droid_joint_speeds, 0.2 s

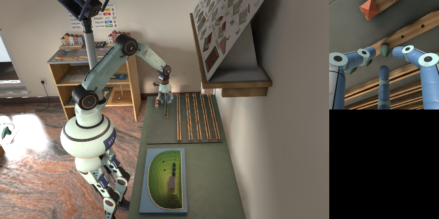R joints -53 43 94 -5 40 11, 325 434 909, 0 0 -100, 71 71 0, 31, tips 0 -23 146, 21 12 147, -20 12 147. Torso joints 320. Base. Camera 822 -1022 1909, -27 77 -57, 95 29 -6

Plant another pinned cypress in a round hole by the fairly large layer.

[-0.01, 0.03, -0.02, 0.00, -0.01, 0.01, 0.78, 0.000, 0.000, 0.000, 0.000, 0.000, 0.000, 0.000, 0.000, 0.000, 0.000, 0.000, 0.000, 0.00]
